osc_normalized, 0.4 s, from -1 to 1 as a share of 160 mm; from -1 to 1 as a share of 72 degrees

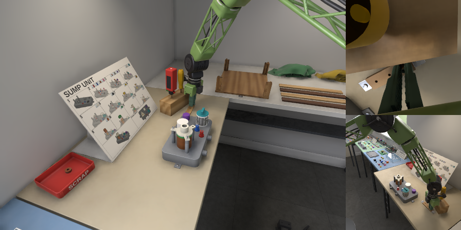R 938 -288 7, 7 1 -100, 11 -99 0, 8. Camera 387 480 546, 56 -63 -53, -75 -66 -2

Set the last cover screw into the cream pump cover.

[0.000, -0.001, 0.131, 0.000, 0.000, 0.000, 1.00]
